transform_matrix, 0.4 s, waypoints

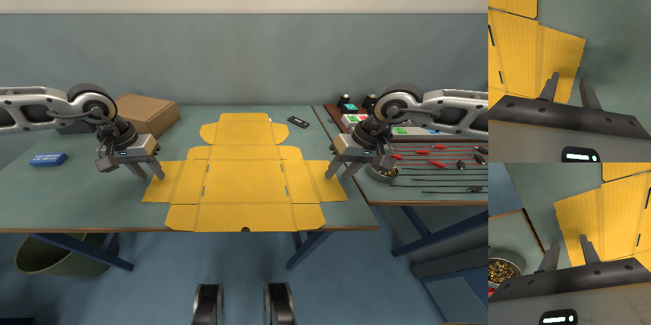R 399 -265 23, 0 10 -100, 1 100 10, 40. L 404 249 24, 0 -9 -100, 1 100 -9, 40. Base. Head -1 47. Camera 120 -1 375, 68 -1 -73, -2 -100 0
right matrix: -1.000 0.005 0.001 0.399 0.005 0.995 0.098 -0.265 0.000 0.098 -0.995 0.023; gripper: 0.040
left matrix: -1.000 0.014 0.000 0.404 0.014 0.995 -0.094 0.249 -0.001 -0.094 -0.996 0.024; gripper: 0.040
base: 0.000 0.000 0.000
head: -0.015 0.820

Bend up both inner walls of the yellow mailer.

right matrix: -1.000 0.006 0.002 0.399 0.006 0.995 0.096 -0.265 -0.002 0.096 -0.995 0.013
left matrix: -1.000 0.009 -0.001 0.404 0.009 0.995 -0.100 0.249 0.000 -0.100 -0.995 0.014
